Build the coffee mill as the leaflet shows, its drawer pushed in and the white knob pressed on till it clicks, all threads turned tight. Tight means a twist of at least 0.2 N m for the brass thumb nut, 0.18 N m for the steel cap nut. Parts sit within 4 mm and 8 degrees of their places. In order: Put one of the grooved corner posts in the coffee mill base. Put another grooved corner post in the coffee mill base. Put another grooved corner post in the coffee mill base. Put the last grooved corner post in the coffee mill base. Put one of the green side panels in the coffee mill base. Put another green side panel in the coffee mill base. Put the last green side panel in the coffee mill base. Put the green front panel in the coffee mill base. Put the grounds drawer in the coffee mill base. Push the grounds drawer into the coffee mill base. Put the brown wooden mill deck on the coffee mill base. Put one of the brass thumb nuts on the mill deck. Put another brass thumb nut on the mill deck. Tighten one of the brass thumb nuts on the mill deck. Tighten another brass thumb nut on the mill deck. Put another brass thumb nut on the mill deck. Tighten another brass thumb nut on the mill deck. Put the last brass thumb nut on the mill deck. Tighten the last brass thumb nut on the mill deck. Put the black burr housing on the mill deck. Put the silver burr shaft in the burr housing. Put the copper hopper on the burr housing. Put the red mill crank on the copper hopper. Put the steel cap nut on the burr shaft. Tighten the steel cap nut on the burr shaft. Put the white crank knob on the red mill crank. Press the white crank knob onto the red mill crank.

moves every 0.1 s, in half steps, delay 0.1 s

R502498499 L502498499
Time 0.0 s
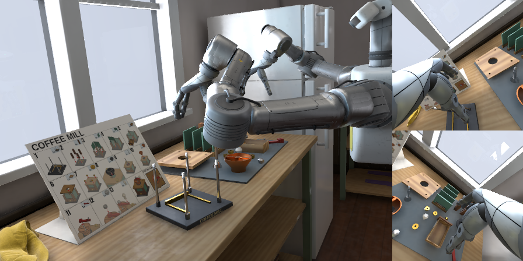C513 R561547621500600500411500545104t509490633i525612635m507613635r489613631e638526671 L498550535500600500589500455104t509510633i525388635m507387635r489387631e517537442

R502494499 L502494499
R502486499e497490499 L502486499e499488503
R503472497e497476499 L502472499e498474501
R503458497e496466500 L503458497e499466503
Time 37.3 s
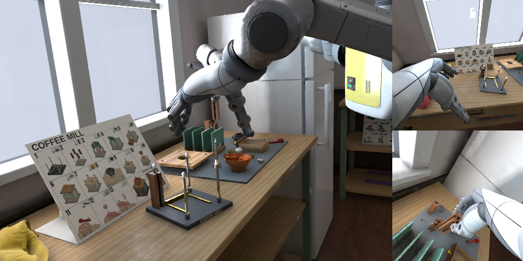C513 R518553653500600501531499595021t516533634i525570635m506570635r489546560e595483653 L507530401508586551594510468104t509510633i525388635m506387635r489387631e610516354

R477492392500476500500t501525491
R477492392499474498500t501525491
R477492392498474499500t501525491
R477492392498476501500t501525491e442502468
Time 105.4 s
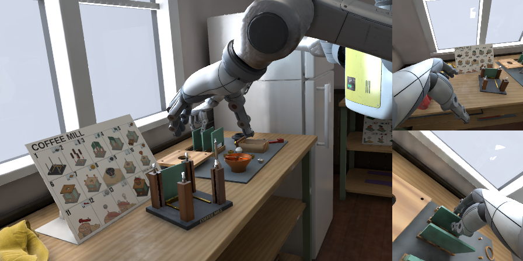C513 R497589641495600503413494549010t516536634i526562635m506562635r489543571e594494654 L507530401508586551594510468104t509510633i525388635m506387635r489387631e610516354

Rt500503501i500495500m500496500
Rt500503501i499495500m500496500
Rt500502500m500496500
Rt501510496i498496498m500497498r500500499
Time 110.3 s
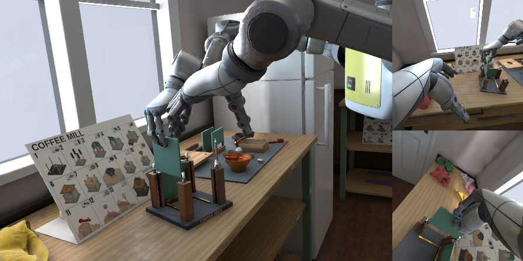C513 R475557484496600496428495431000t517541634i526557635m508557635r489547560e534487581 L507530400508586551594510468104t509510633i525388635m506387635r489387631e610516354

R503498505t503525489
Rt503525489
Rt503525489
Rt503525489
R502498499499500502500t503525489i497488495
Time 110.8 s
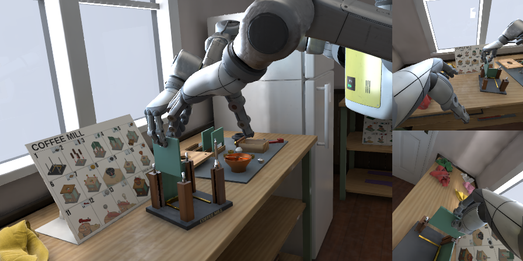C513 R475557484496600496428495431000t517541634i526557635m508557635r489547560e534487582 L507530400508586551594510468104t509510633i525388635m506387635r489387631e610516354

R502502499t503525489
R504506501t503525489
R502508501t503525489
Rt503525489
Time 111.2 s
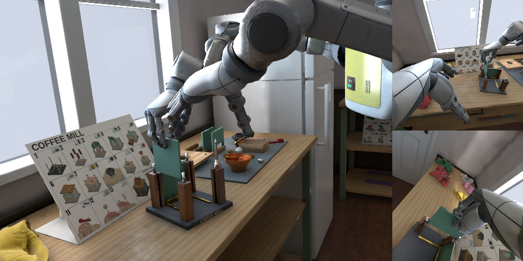C513 R475558484495600496428494431000t517541634i527557635m508557635r489547560e534488582 L507530400508586551594510468104t509510633i525388635m506387635r489387631e610516354

Rt503525489
Rt503525489
Rt503525489
Rt503525489
R503498503t503525489
R503498503498502501500t503525489
R504496501498504501500t503525489
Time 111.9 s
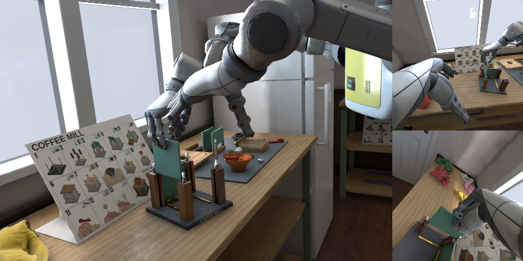C513 R475559484495600496428493431000t517541634i527557635m508557635r489547560e534489582 L507530400508586551594510468104t509510633i525388635m506387635r489387631e610516354

Rt503525489
R502500501t504525489
Rt504525489
R503500503t504525489
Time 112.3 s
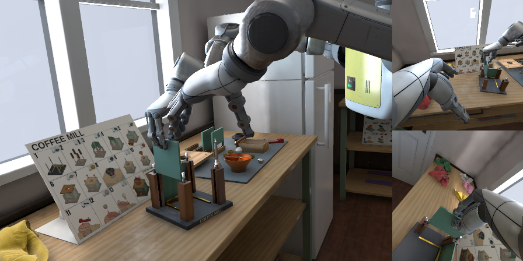C513 R475559484495600495427493432000t517541634i527557635m508557635r489547560e534489582 L507530400508586551594510468104t509510633i525388635m506387635r489387631e610516354

Rt504525489
Rt504525489
Rt504525489
hold
R502498501
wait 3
R502498501
R502500499
R502504499
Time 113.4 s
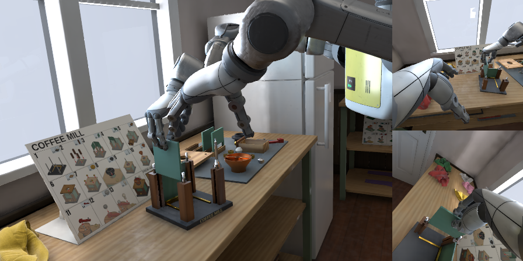C513 R475559484495600495427493432000t517541634i527557635m508557635r489547560e534490582 L507530400508586551594510468104t509510633i525388635m506387635r489387631e610516354

R502508501
R503510503
R503508503
hold
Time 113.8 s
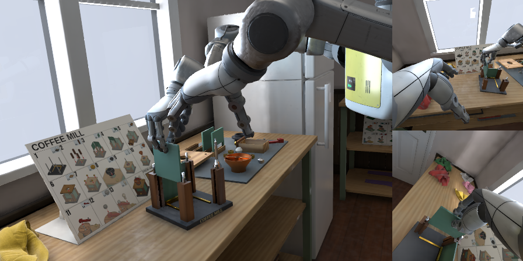C513 R475561483495600495427493432000t517541634i527557635m508557635r489547560e534491582 L507530400508586551594510468104t509510633i525388635m506387635r489387631e610516354

R502500501
hold
hold
R503508503
R503518503e498512494
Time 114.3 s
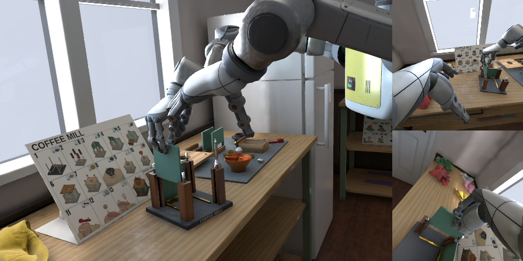C513 R475562483495600495427493432000t517541634i527557635m508557635r489547560e534492582 L507530400508586551594510468104t509510633i525388635m506387635r489387631e610516354

R503532503e498520494
R502540501
R502552501
R502562501
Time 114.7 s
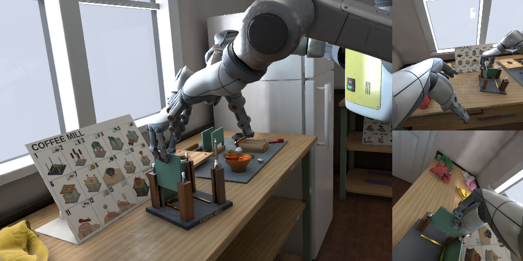C513 R475570483495600495427493432000t517541634i527557635m508557635r489547560e533496581 L507530400508586551594510468104t509510633i525388635m506387635r489387631e610517354

R503568503
R503564503
R503546503
R504526501e499520488
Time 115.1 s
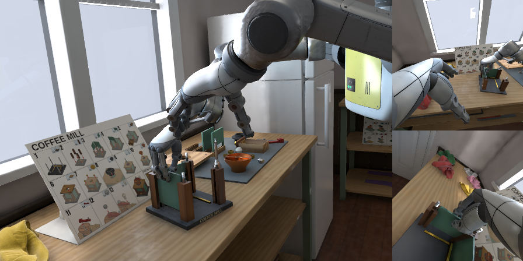C513 R475584484495600495427493432000t517541634i527557635m508557635r489547560e533507580 L507530400508586551594510468104t509510633i525388635m506387635r489387631e610517354

R502512501
R502508501
R503506503
hold
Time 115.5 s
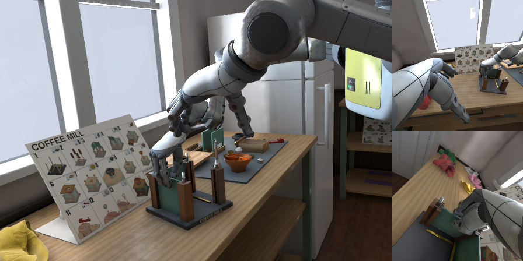C513 R475587483495600495427493432000t517541634i527557635m508557635r489547560e533511580 L507530400508586551594510468104t509510633i525388635m506387635r489387631e610516354

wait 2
Rt503513496i498494498m498493497
Rt500499500i500499500m500499500
Ri500501500m500501500
hold
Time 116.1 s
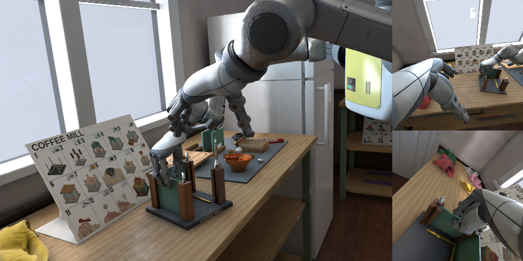C513 R475587483495600495427493432003t517539634i527557636m508558635r489547560e533511580 L507530400508586551594510468104t509510633i525388635m506387635r489387631e610516354

Rt500500499i500501500m500501500
Ri500501500m500501500
Rt499496500i500505500m501505500
Rt499491500i499511499m500510499r500498505
Rt499491501i499511500m499510500
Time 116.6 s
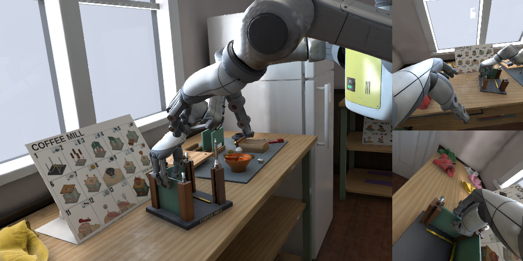C513 R475587483495600495427493432007t516537633i527560636m508561635r489547560e533511580 L507530400508586551594510468104t509510633i525388635m506387635r489387631e610516354

Rt499495501r500499506
Rt500500501r500499506
hold
Rr500499503
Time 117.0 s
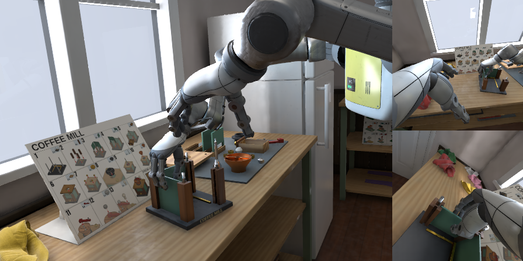C513 R475587483495600495427493432025t515529634i526571636m507570635r489545568e533511580 L507530400508586551594510468104t509510633i525388635m506387635r489387631e610516354

Rr500499502
hold
hold
R502484501
R502460501
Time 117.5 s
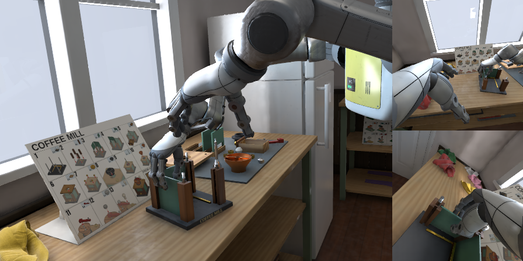C513 R475587483495600495427493432024t515531635i526571636m507570635r489543571e533511580 L507530400508586551594510468104t509510633i525388635m506387635r489387631e610516354

R504436515500502500500
R510422537500508500500
R517430562500514500500e511448555
R522456589500520500500e518466576
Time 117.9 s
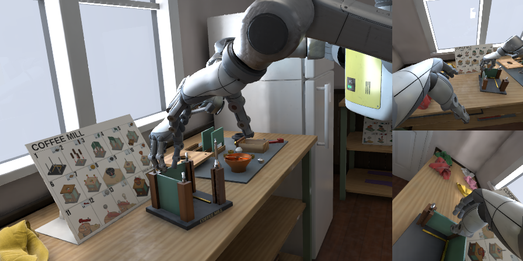C513 R476574488494600495424492435024t515531635i526571636m507570635r489543571e534503585 L507530400508586551594510468104t509510633i525388635m506387635r489387631e610516354

R524474605500524500500e526482582
R526484611499526498500
R525488609501526498500
R525494609501526498500
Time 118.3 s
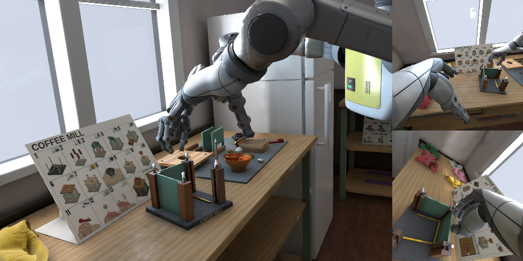C513 R481568510493600496414492450024t515531635i526571636m507570635r489543571e540498603 L507530401508586551594510468104t509510633i525388635m506387635r489387631e610517354

R526502611501526498500e541498574
R526508611499526498500e544498571 Le492502502
R526510611500526500500e550500569
R526514611502526499500e551504565 Le492510502
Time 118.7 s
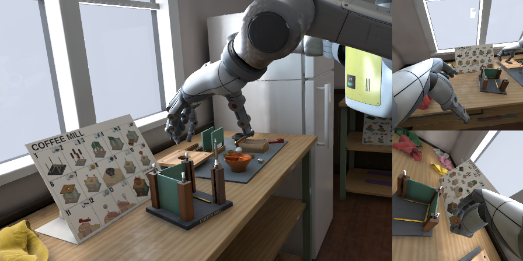C513 R486569533493600497406492467024t515531635i526571636m507570635r489543571e549497620 L507530400508586551594510468104t509510633i525388635m506387635r489387631e610515354

R523506610502526499500e551494559
R526508611501526498500
R528512611499526498500
R523506610500526500500
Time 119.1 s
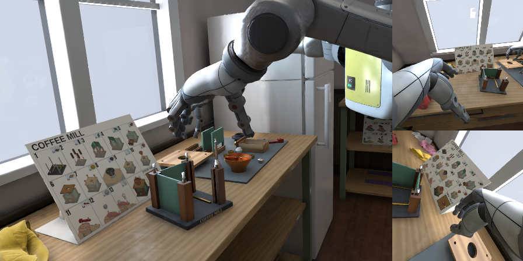C513 R491571557493600499401493486024t515531635i526571636m507570635r489543571e562497634 L507530400508586551594510468104t509510633i525388635m506387635r489387631e610516354

R523508610502526499500
R525510609501526498500e556486539
R525510609499526498500e557486534
R525508609500526500500e559486534
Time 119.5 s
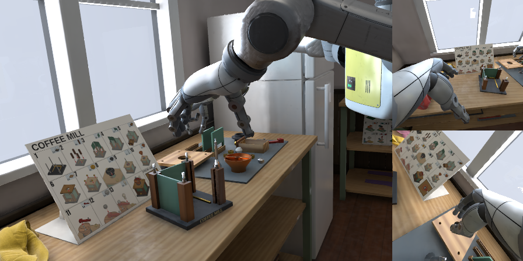C513 R496573581494600500400494506024t515531635i526571636m507570635r489543571e575495645 L507530400508586551594510468104t509510633i525388635m506387635r489387631e610517354

R525506609502526499500
R525508609502526499500
R525510609500526500500
R525508609500526500500
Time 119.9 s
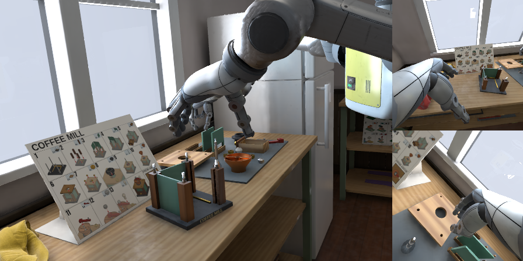C513 R501575604494600501403494525024t515531635i526571636m507570635r489543571e589492652 L507530400508586551594510468104t509510633i525388635m506387635r489387631e610517354

R525508609502526499500
R525508607502524499500
R522508596500522500500e531484506
R518510576500518500500
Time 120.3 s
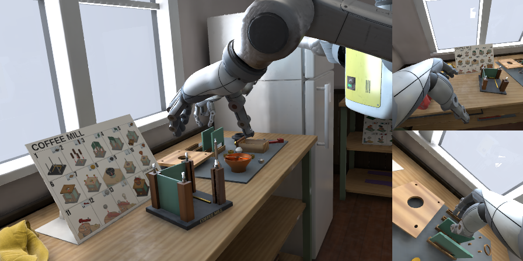C513 R506577627494600502410494542024t515531635i526571636m507570635r489543571e601490656 L507530401508586551594510468104t509510633i525388635m506387635r489387631e610517354

R511508549500512500500
R506504521
R503500503502502499500
hold
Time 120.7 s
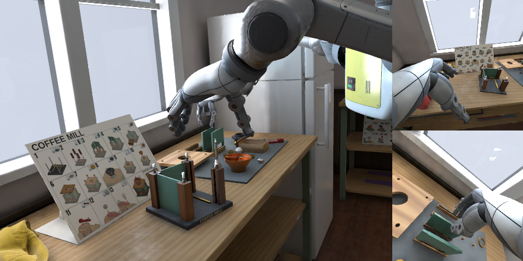C513 R508579636495600502413494549024t515531635i526571636m507570635r489543571e604488657 L507530401508586551594510468104t509510633i525388635m506387635r489387631e609517354

hold
R502508499
R502520501
R502532501
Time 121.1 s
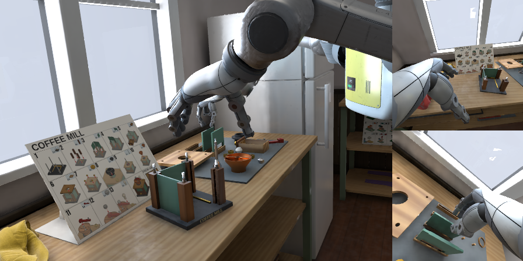C513 R508580636495600503413494549024t515531635i526571636m507570635r489543571e604488657 L507530401508586551594510468104t509510633i525388635m506387635r489387631e609517354

R502538499
R504534501
R504524501
R504512501
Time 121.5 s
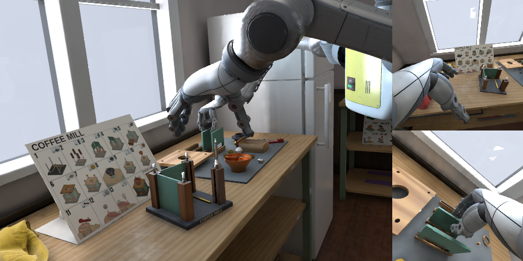C513 R508587636495600503413494549024t515531635i526571636m507570635r489543571e602492657 L507530401508586551594510468104t509510633i525388635m506387635r489387631e609517354

R502502499
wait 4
Rt501505500i500495500m499497501
Rt501506500i500494500m499495501
Rt501506500i500494500m500495500
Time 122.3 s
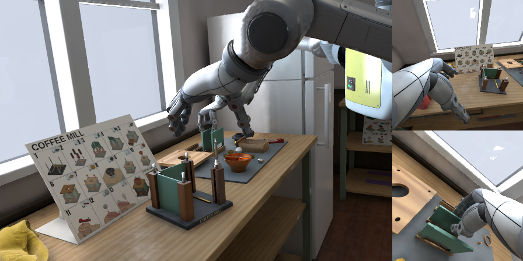C513 R508588636495600503413494549022t515532635i526570636m507570635r489543571e601493657 L507530401508586551594510468104t509510633i525388635m506387635r489387631e610517354

Rt501506500i500494500m500494500
Rt501505500i500494500m500494500
Rt501505500i500493500m500494500
Rt501505499i500493499m500494499
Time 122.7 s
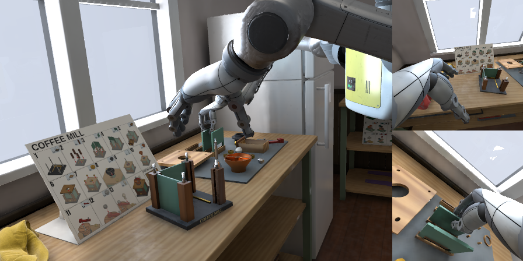C513 R508588636495600503413494549006t517539635i526562636m507562636r489543571e601493657 L507530401508586551594510468104t509510633i525388635m506387635r489387631e610517354

Rt500502499i499497499m500498499
Rt501513495i498494497m499495497r500500498
Rt503524491i497490496m499491495r500500497
Rt503530487i497486494m499488493r500500497
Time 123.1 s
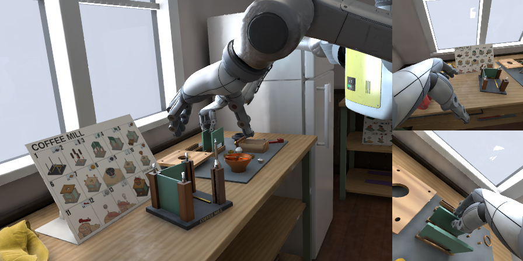C513 R508588636495600503413494549002t517540635i526559636m507559635r489543571e601493657 L507530401508586551594510468104t509510633i525388635m506387635r489387631e610517354

Rt503528488r500500497
R502486501t503527487i496485493m499487493r500500497
R502462501t503528488r500500497
R502434493t503527488r500500497
